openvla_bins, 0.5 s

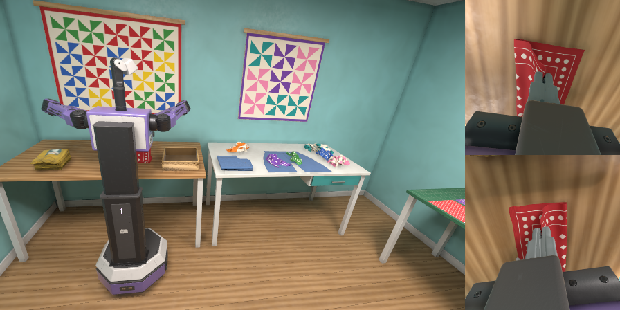R -706 -84 1901, -10 91 40, 28 41 -87, 2. L -1025 -89 1838, -8 92 39, -11 -40 91, 2. Base. Camera 881, 9 -91 -39

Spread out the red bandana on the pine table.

120 149 160 99 170 141 0 119 146 168 108 86 104 0 128 128 128
